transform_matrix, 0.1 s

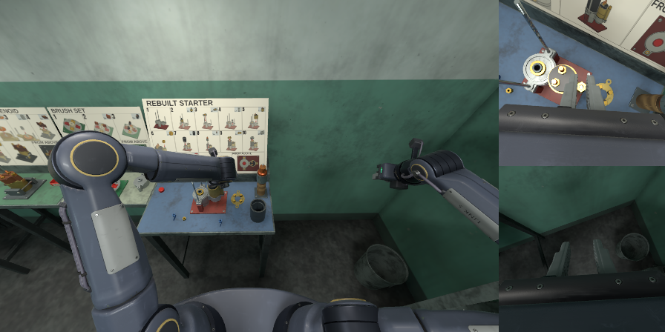R 483 -475 257, 56 -15 -82, -25 -97 0, 33. L 553 124 166, 53 22 -82, 40 -92 0, 12. Base. Head 0 45. Camera 53 -2 749, 71 0 -71, 0 -100 0
right matrix: 0.789 -0.254 0.559 0.483 -0.208 -0.967 -0.146 -0.475 0.577 -0.001 -0.816 0.257; gripper: 0.033
left matrix: 0.752 0.397 0.526 0.553 0.328 -0.918 0.223 0.124 0.572 0.005 -0.820 0.166; gripper: 0.012
base: 0.000 0.000 0.000
head: 0.002 0.786

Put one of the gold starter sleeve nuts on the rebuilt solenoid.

right matrix: 0.789 -0.254 0.559 0.484 -0.208 -0.967 -0.146 -0.475 0.577 -0.001 -0.816 0.257
left matrix: 0.753 0.398 0.524 0.553 0.329 -0.917 0.224 0.124 0.570 0.004 -0.822 0.163; gripper: 0.022
